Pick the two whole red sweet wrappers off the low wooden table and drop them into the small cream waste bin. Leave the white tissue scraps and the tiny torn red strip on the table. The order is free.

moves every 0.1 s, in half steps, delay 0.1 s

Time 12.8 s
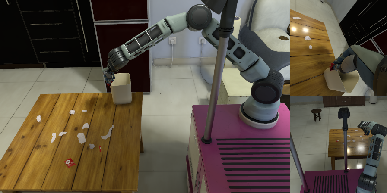C539 R445689523500600500433500574000t512533604i518542605m504541605r489538602l477540592e562603524

R542532585500492500500
R536546569500492500500e523508547
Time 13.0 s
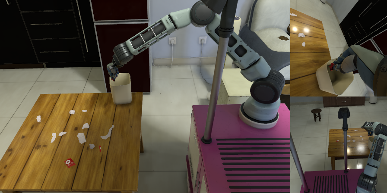C539 R450691534500600500431500572000t512533604i518542605m504541605r489538602l477540592e566602529

R528548553500494500500
R517538531500494500500
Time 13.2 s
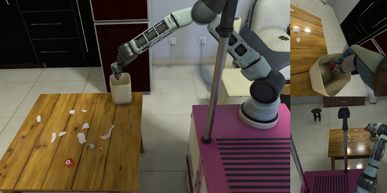C539 R454697541500600500428500570000t512533604i518542605m504541605r489538602l477540592e568603533

R507520512
R503506505
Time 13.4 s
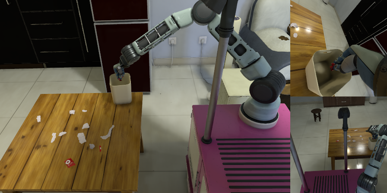C539 R455701544500600500427500568000t512533604i518542605m504541605r489538602l477540592e568604535

hold
hold
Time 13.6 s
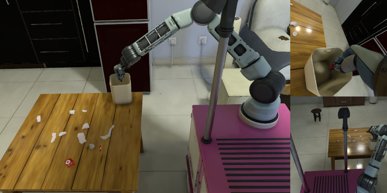C539 R455702544500600500427500568000t512533604i518542605m504541605r489538602l477540592e568604535

R502496499
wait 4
Rt502510496i499495498m500499499r500502501l499502500
Rt501499499i500505500m499509500r500508501l498509501
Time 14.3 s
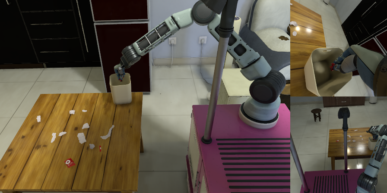C539 R455702544500600500427500568000t512533604i518542605m504541605r489538602l477540592e568604535

Rt501487500i500516501m500517501r499519501l498518501
Rt501483501i500519501m500521501r500519500l501523500
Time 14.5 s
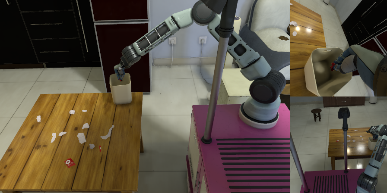C539 R455702544500600500427500568003t512531604i518546605m503548605r489546603l475548593e568604535

Rt500484501i499517500m500515500l501514499
Rt500492500r501508499l501507499
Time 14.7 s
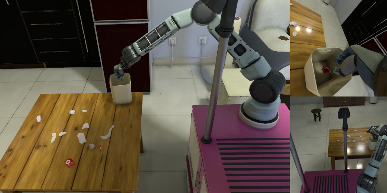C539 R455702544500600500427500568028t513519605i518559606m503560606r489558603l476561592e568604535

Rr500506499l501503499
Ri500501500
